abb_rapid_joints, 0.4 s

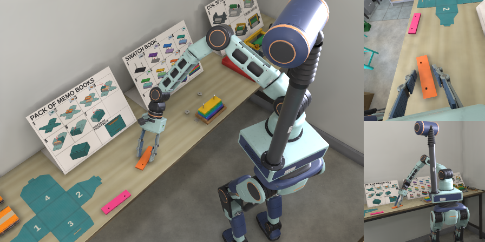R joints -24 60 32 94 17 29 77, 288 510 28, -36 46 -82, 78 62 1, 51. Torso joints 384. Base. Camera -588 758 1292, 59 -29 -76, -45 -89 -1
MoveAbsJ [-24.0,60.2,31.9,94.3,16.7,28.8,77.3], vmax, fine, tool0;
g_MoveTo 51.0;
Set_torso [384.1];
Set_base [0.0,0.0,0.0];

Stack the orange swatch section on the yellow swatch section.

MoveAbsJ [-23.7,60.7,32.1,94.1,16.9,28.9,77.0], vmax, fine, tool0;
g_MoveTo 25.9;
